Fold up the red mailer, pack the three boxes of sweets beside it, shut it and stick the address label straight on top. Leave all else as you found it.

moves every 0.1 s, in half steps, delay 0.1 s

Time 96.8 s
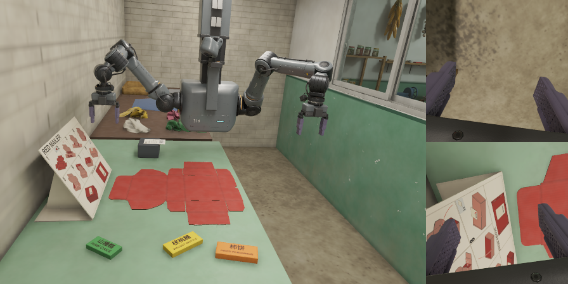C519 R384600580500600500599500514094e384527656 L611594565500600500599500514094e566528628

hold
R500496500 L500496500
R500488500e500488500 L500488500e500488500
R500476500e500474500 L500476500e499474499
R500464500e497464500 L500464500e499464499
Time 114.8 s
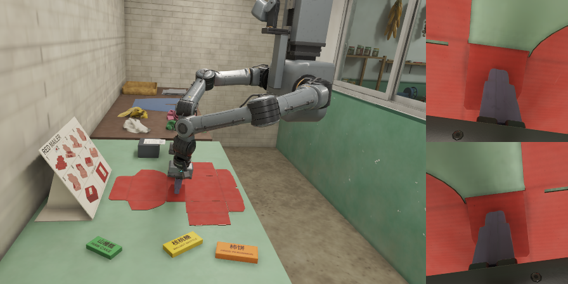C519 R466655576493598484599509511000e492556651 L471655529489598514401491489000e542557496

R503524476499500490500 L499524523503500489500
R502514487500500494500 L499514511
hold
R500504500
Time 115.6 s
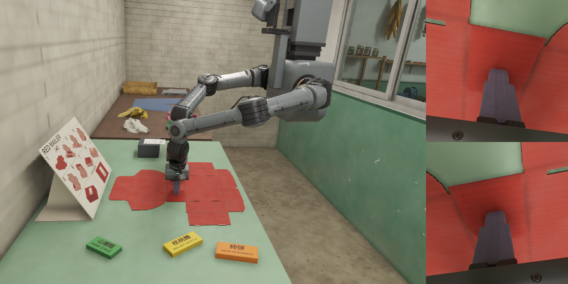C519 R467659570502598483599500512000e495560643 L471659534498599517401500489000e537560504

R491454556507500502500 L505454442493500498500
R492452566510500502500 L509452435489500499500
R497456581517500501500 L514456423483500499500
R507462585520500501500 L524460416482500498500
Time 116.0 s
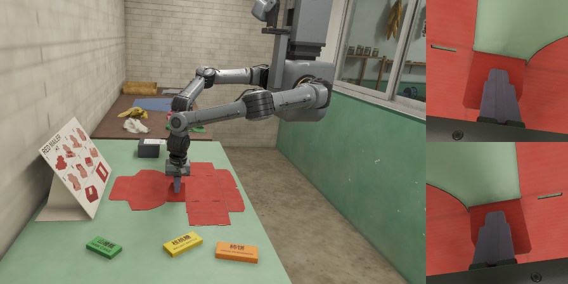C519 R465649584501599490599501512000e492552652 L472649521499599510401500489000e539553499

R528472579517500501500 L546472429485500498500
R554482567511500501500 L569484448490500498500
R578492551e497484554 L585492469e564482440
R589496536e497488548 L593496484
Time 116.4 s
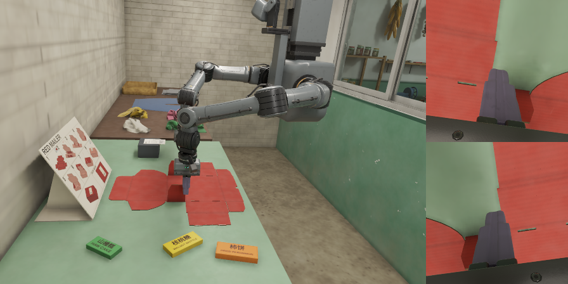C519 R473644600499600500599501512000e490546664 L484644507500600500401500489000e548547490

R593500529e499500538 L597498491
R595502528e500500530 L600500491
R595500531 L597500491
R593498529 L597500491
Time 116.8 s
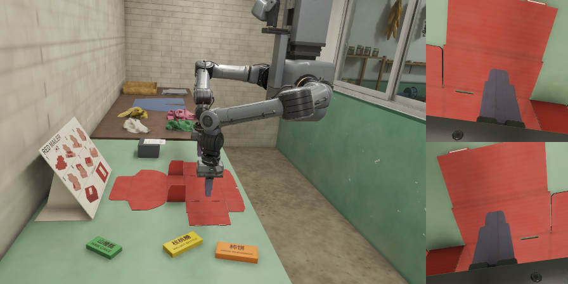C519 R494643607499600500599501512000e490545673 L506643505500600500401500489000e564545477

R593500529e501504513 L600500491
R591500529e500482500 L597500491
R577498525e501478489 L580500493
R560498519e499494493 L560498495
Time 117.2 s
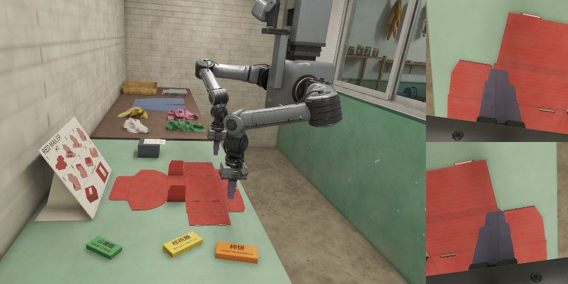C519 R514643613499600500599501512000e490544675 L527643504500600500401500489000e583546470

R532500512e500500494 L531498496
L513502499
hold
hold
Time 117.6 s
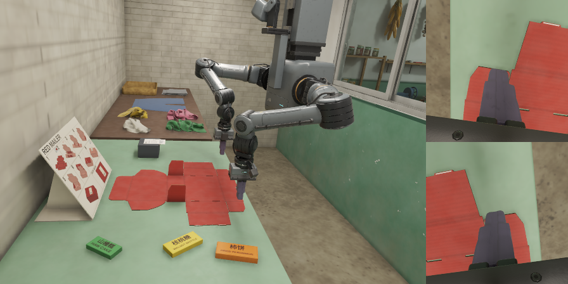C519 R520643615500600500599500512000e490543674 L533643503500600500401500489000e591547468

R500520497500504500500 L500524497499496501500
R500542494500506503500 L500548497498492504500
R502552496500506503500 L503562497498490504500
R500552494498506504500 L500562497498490504500
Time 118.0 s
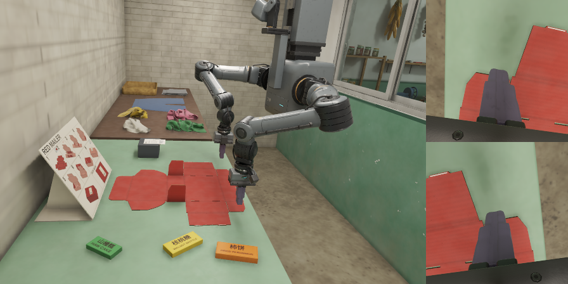C519 R520649615499600500600501509000e490546673 L533650503498600500401498485000e590549468

R499548496498506504500 L499552501500494503500
R500542494500504503500 L501540504e490508501
R500532494 L500524503
R500522494 L499512501
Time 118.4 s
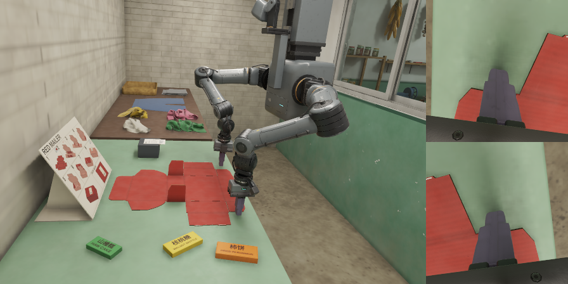C519 R520659614496600500600504505000e490554670 L533661503497600499402497481000e588553468

R500514497 L500508503
R502510496 L500506503
R500504492 L498504507
R501502486 L498504513
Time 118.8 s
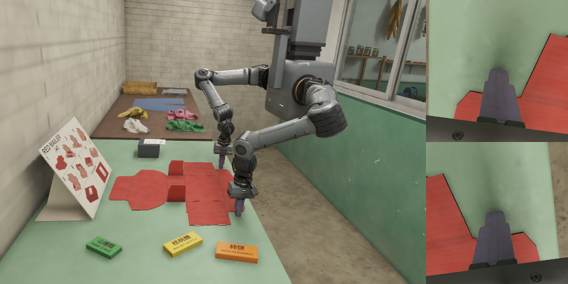C519 R520662613496600500600504505000e490557668 L533662503497600499402497481000e587553469

R502504485 L499504520501500501500
R504504486 L499504523
L499504514
R502502490497500497500 L499504514503500497500
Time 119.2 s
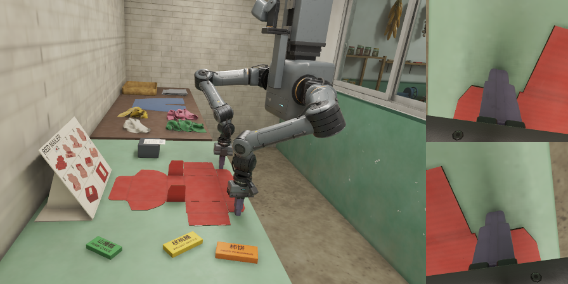C519 R520662611496600501600504505000e490557666 L533662505497600498402496481000e586553469

R502500490498500489500 L499502514506500489500
R502500490498502477500e499496517 L499498514508500479500
R502498490499502472500 L499496514509502474500
R502496490499500469500 L498496513510502469500
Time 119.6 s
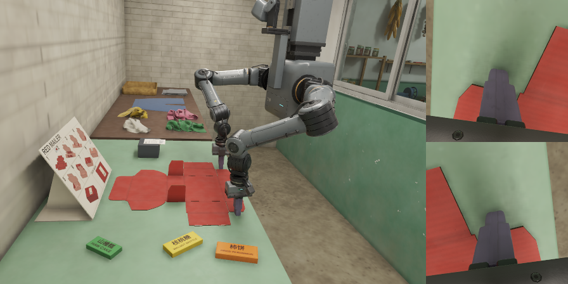C519 R520662611508600502600492505000e490557668 L533662505508600500402508481000e581553471

R503496489496498466500 L496494514510502467500
R503494489496496466500 L496492514510504467500
R502492487497490476500 L496492514508510476500e440496529
R501488483498486486500 L496490514506514486500e456484523
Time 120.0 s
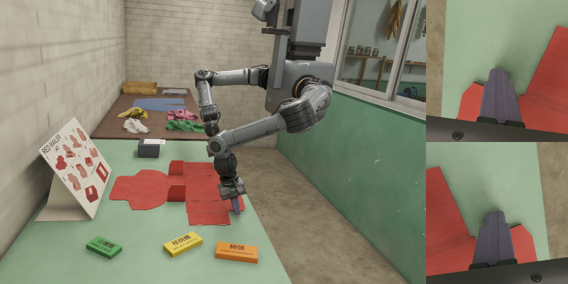C519 R520661611531595505595468507000e490558672 L533661505532595503407532484000e567554476

R501480480496490493500 L496482517e475480511
R501474477 L496476520504504499500e494478505
R503470473 L496472525
R503470470 L496472528
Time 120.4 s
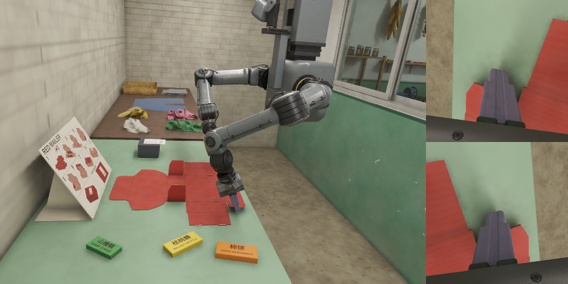C519 R520657611535593508592464512000e490556669 L533656506536593501407536490000e561550479

R502480472 L496484525
R503494476 L496498520
hold
hold
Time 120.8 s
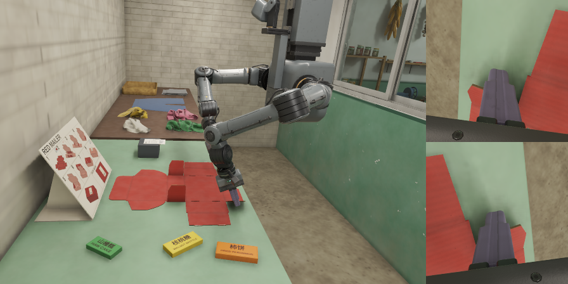C519 R520653609535593508592464513000e490554668 L532653508537593501407536490000e561548479

R503492473 L497494521
R503482465 L496484531e494486503
R505478458 L495482537e488476508
R508480464496502501500 L498482534504498502500e491476508
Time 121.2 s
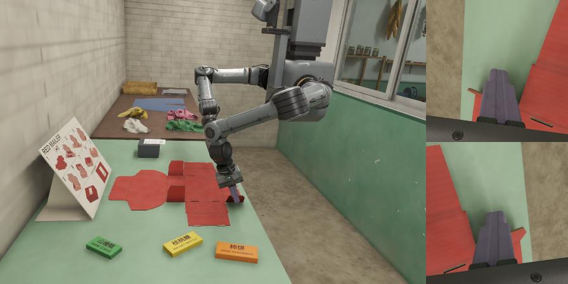C519 R520650605535593507592464513000e490553667 L532650511536593503407536490000e561546480

R506484459493504504500 L498486540505496506500e503490500
R506492449487508509500 L496492549508494512500
R507508442483508518500 L494506556510494520500
R507520440483504523500e503508468 L493518560513494526500
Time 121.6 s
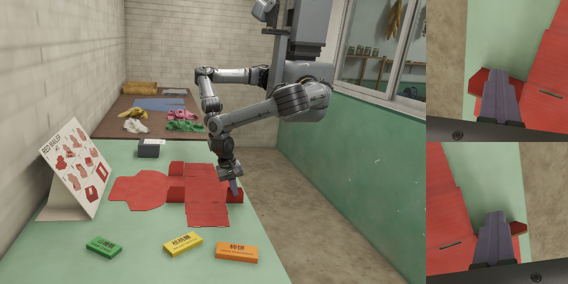C519 R522648595530595499595470511000e490552664 L531648521529595508405530489000e561544480

R507526440483502523500e505510463 L494526559511496528500e529532482
R510538445486502523500 L494530556510498526500e523534487
R508534449487502522500 L496532549509498525500e515524492
R504528453489502521500 L493530544504498523500e512524495
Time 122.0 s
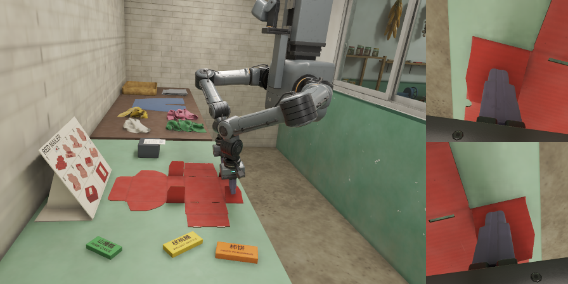C519 R524654583513598487599489512000e491555656 L529654534510598516401512488000e566549476

R503526468493500517500 L495526534502500517500e504524499
R501522477497500511500 L497522524502500511500e499514501
R501514489 L499514511501500507500
R500504497499500501500 L500506506
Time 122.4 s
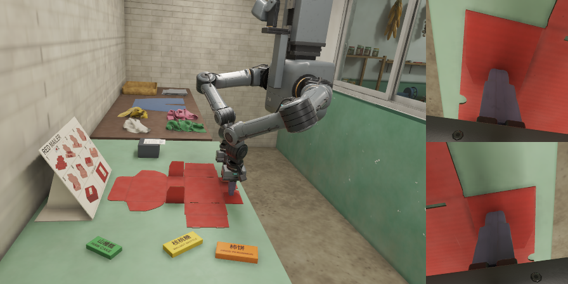C519 R524659576503599483599499512000e493559648 L528659540498599517401501488000e567553476

hold
hold
R499484520503500500500 L500500497
R497468538504500502500 L502494490500500500500
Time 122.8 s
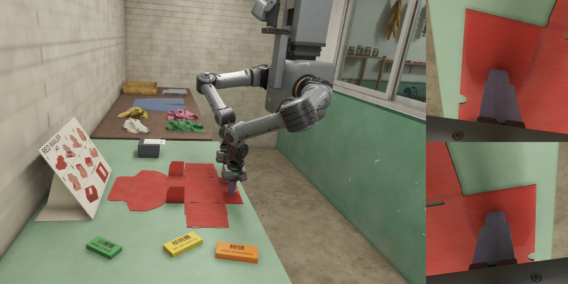C519 R524659576502598483599500512000e493559648 L529659540498599517401500488000e567553476

R492458551507500502500 L502490485
R493454558510500502510 L502486485499500499500
R493454560514500501506 L501484483
R493456555517500501522 L501484480497500500500
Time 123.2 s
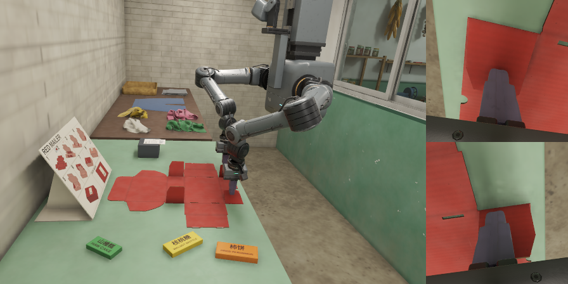C519 R523650588501599489599501512000e491552655 L529656537498599516401500488000e570552475

R493454531514500501500e503452495 L504484478
R493452507511500501540e505454482 L504482478497500500500
R490460482508500500540 L503482476496500498500
R482472465506500500540e509470465 L501482475494500500500
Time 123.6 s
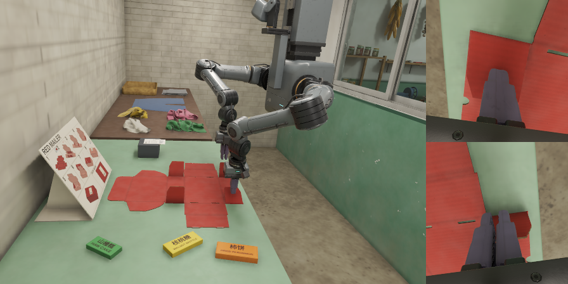C519 R521639593500600498599500512014e491543655 L530652532498599514401500488000e573550473

R476490455503500500540e511482461 L506486473493500498500
R467498446500500500540e512490460 L507486472492500500500
R465506443500500500530e512504457 L507486469492500500500
R465514446500500500521e511510461 L509486471492500500500
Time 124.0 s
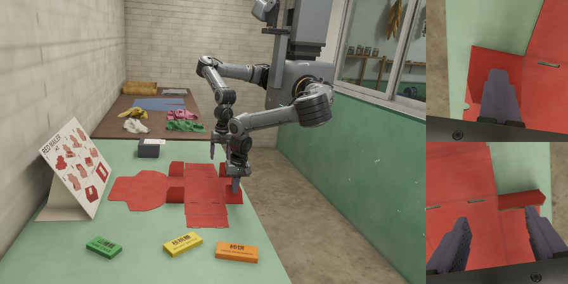C519 R515637582500600500599500512072e493539647 L531649526499600509401500488000e576548472

R458526447 L514492479493500498500
R448538448500500500507 L523500490493500498500
R445546447 L527502492494500500500
R446552452 L529502493494500500500
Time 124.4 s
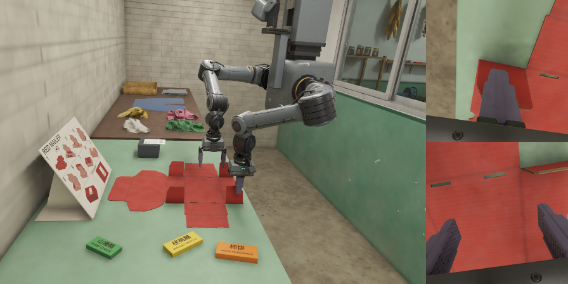C519 R505644571501600500599499512093e496543638 L535648522500600503401500488000e579546471

R461556468 L528506499
R480558483 L527510503497500500500
R493552493 L526514509
R499540499 L526516511499500499500
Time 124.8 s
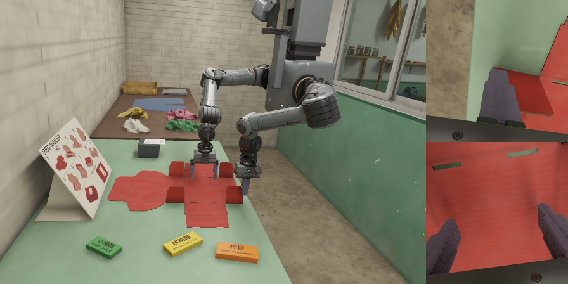C519 R498656564501600501599499512093e500551630 L541649522500600501401500488000e582547470

R499524501 L523516514
R499516501 L518514514
R499510499 L508512515e484500506
R500510500 L501512516
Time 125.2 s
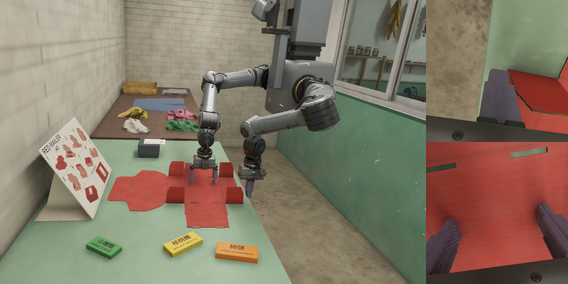C519 R498661564500600500599500512093e501556628 L545652525500600500401500488000e581549470

R500514500 L499510514
R500518500e504502496 L501510513
Re504502496 L500506508
L500502503
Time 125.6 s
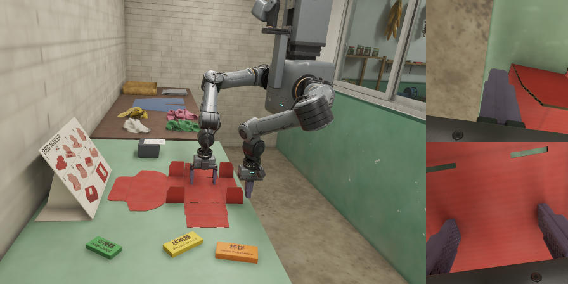C519 R498661564500600500599500512093e501555628 L545655528500600500401500488000e577550472

hold
hold
L496498490499502501500
L491498481
L488498478500502500500
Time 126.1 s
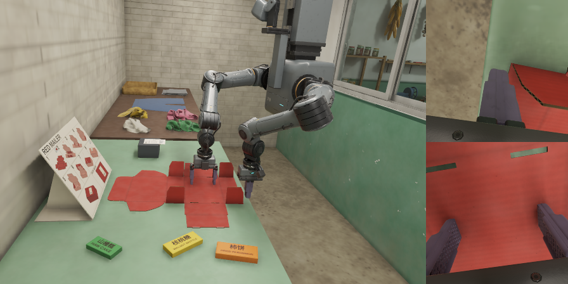C519 R498661564500600500599500512093e501555628 L544655528500600500401500489000e577550472

L488496481500504500500
L491490487
L490484492
L489480497
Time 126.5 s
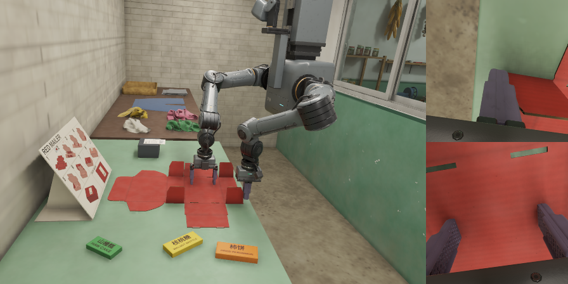C519 R498661564500600500599500512093e501555628 L542654524500600500400500491000e579549471

L486476496
L482474498500500500500
L477472499
L473474500
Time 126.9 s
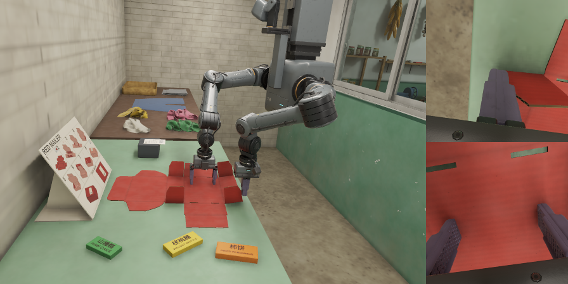C519 R497661564500600500599500511093e501555628 L539649523500600500400500491000e579547471

L469474498
L465478497
L463482498
L460486498
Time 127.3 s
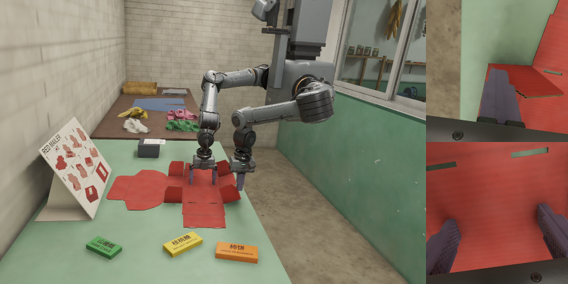C519 R497661564500600500599500511093e501555628 L534644522501600500400501491000e576544472

L460490498
L459496496e477488510
L459500496
L460508498
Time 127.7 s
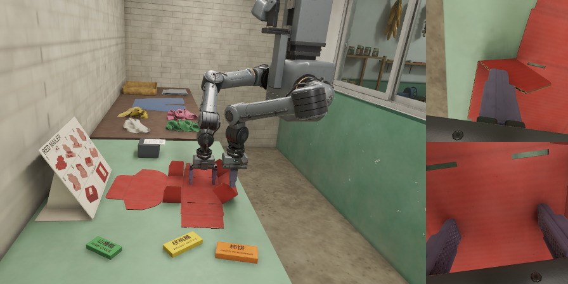C519 R497661564500600500599500511093e501555628 L526640522500600500400500491000e572542474

L463512498
L466518498
L469522498
L475526499
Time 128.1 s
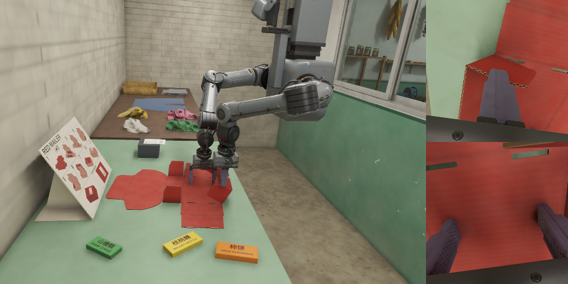C519 R497661564500600500599500511093e501555628 L517640521499600500400499491000e567541476

L479528497
hold
L507518499
hold
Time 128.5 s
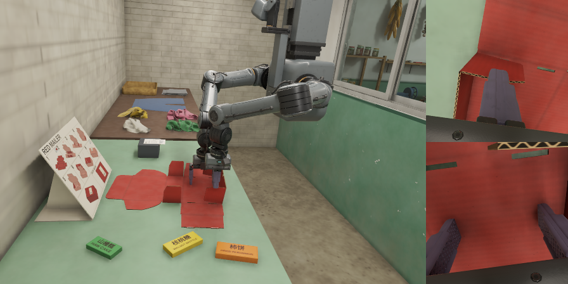C519 R497661564500600500599500511093e501555628 L510642520499600500400499491000e563542478

L511516501
L507514499
L492500494
L472484490
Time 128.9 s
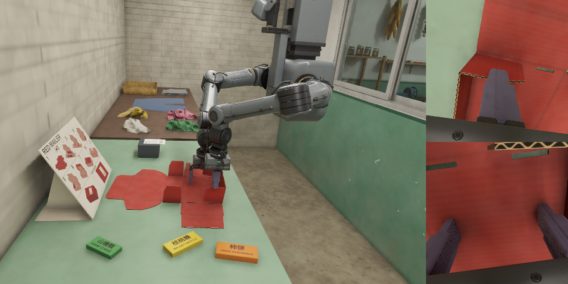C519 R497661564500600500599500511093e501555628 L510642520499600500400499491000e563542478

L447468486
L434462484e467472527
L424470485e457480533
L417482488e448492541
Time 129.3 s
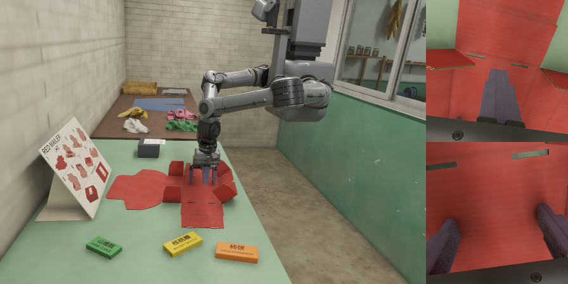C519 R497661564500600500599500511093e501555628 L498635517500600500400500491000e558539482

L411496494
L408508496
L405512496
L407514495
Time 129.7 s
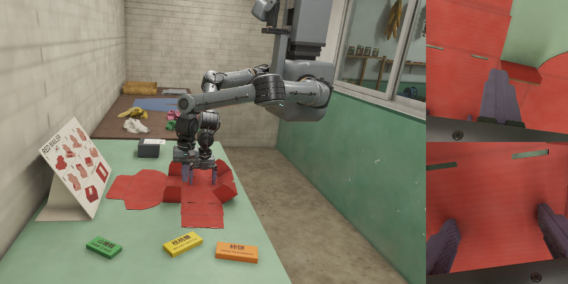C519 R497661564500600500599500511093e501555628 L477635515500600500400500491000e545539493

L412518495
L425530497
L455554503
L481576506
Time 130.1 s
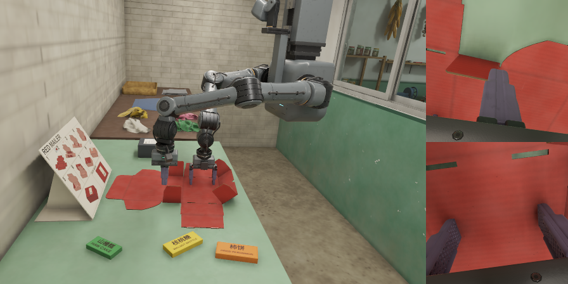C519 R497661564500600500599500511093e501555628 L459640514500600500400500491000e531545512

L497578505
L503564506
L508542506
L510520502
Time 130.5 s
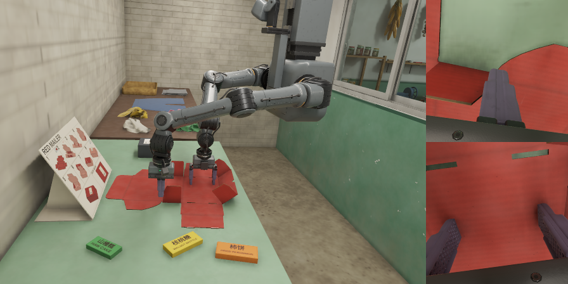C519 R497661564500600500599500511093e501555628 L457653515499600500400499491000e528556520

hold
hold
L511502506500504497500
L515496511500506497500
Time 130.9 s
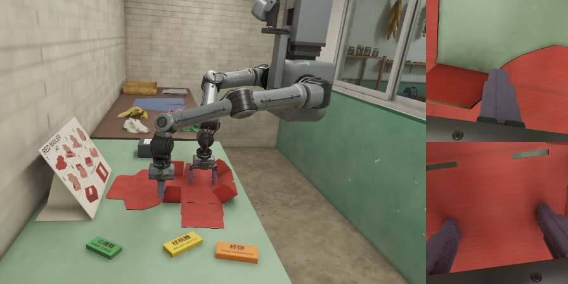C519 R497661564500600500599500511093e501555628 L457654515499600500400499491000e528557520

L518490508
L521484503500502500500
L524480503
L525478501e516468467
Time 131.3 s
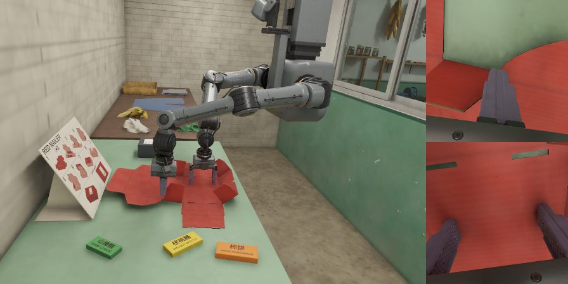C519 R497661564500600500599500512093e501555628 L460650516498600499400498494000e529554515

L530476503500500500500e518466460
L532476503501500501500
L532478503501500501500
L535482503500500503500
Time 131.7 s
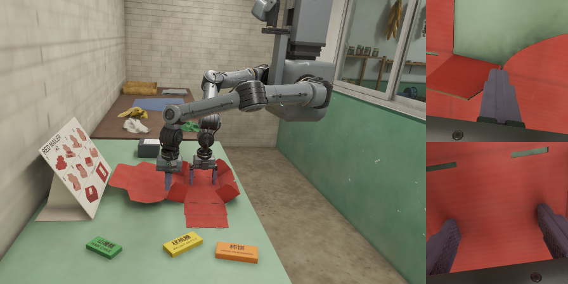C519 R497661564500600500599500512093e501555628 L464645517496600500400496493000e534547507

L538484503501500504500
L540486502501500504500
L540490502501500504500
L540494502500500506500
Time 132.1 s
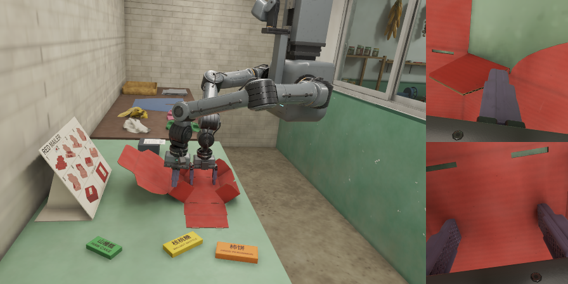C519 R497661564500600500599500512093e501555628 L471641517491600499401491493000e541544497

L542496502500502506500
L542500502500502506500
L540504502500500506500
L538506503500500506500
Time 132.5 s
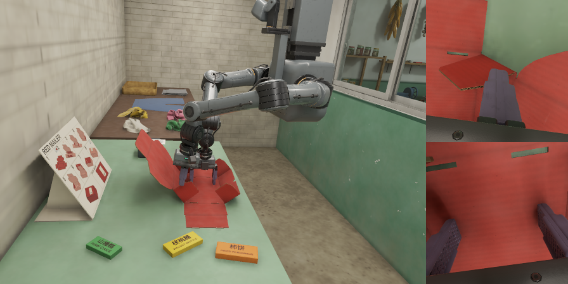C519 R497661564500600500599500512093e501555628 L477640518485599499401485494000e548542489

L537508502500500506500
L534510502500500508500
L531514502500500508500
L531514502500500506500
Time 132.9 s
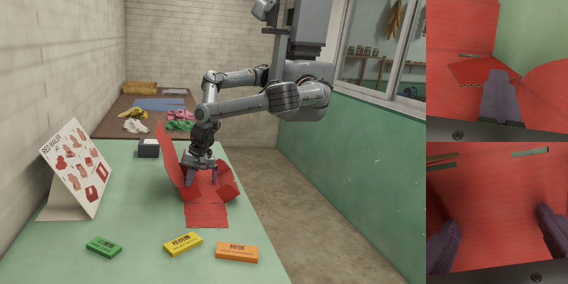C519 R497661564500600500599500512093e501555628 L483640518478598499403478494000e555543484

L528516502500500506500
L525518501500500506500
L520522501498500504500
L513524499500500503500
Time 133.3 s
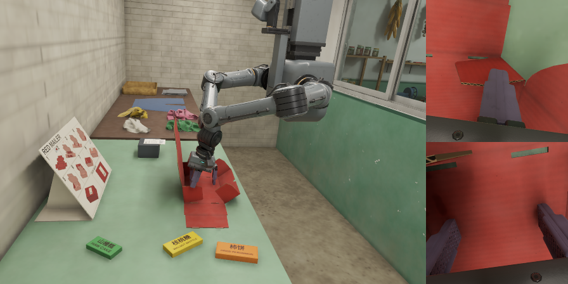C519 R497661564500600500599500512093e501555628 L488642518473596498404473494000e560544480

L507522499
hold
hold
hold
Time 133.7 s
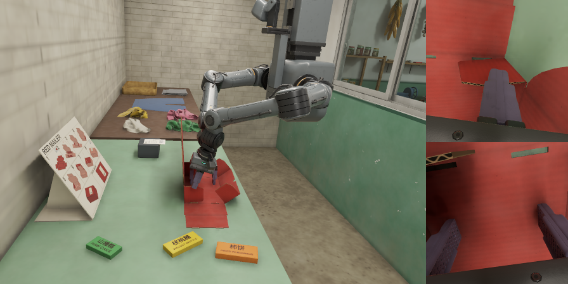C519 R497661564500600500599500512093e501555628 L489643519473596499404473494000e562545479

R503496497500504500500 L500518500
R503470495500506500500
R505440490500508500500
R510424493500508500500
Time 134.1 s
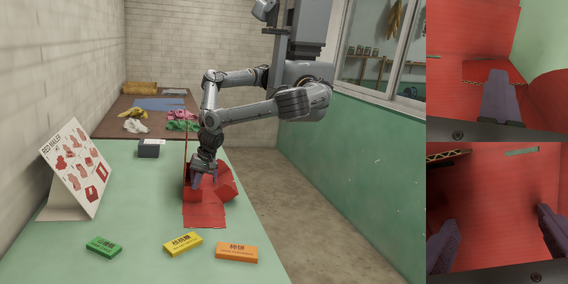C519 R498657563500600500600500510093e501553628 L489644519473596499404473494000e562546479

R528430513
R546442534500502500500
R557452546e482464540
R558458550e488452535
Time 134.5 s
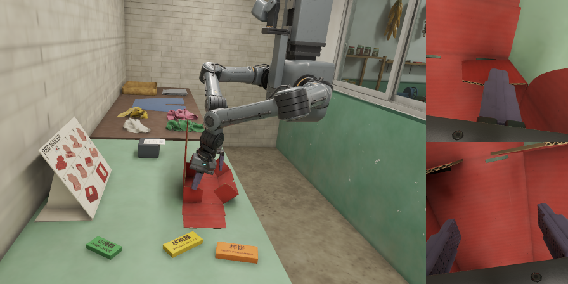C519 R505642567500600500600500506093e498545633 L489644519473596499404473494000e562546479

R549472561e488456540
R537492569e486476545
R521512559
R509528543
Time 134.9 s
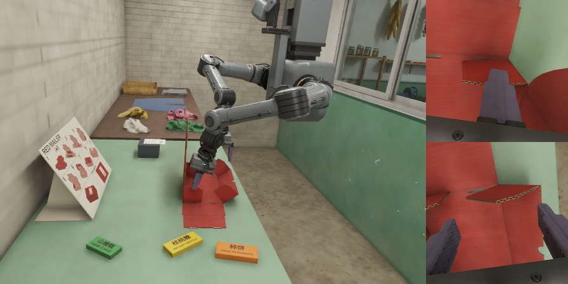C519 R515637580499600500600501506093e495537642 L489644519473596499404473494000e562546479

R500530524
R491524508
R482508500
R473492500500500500490
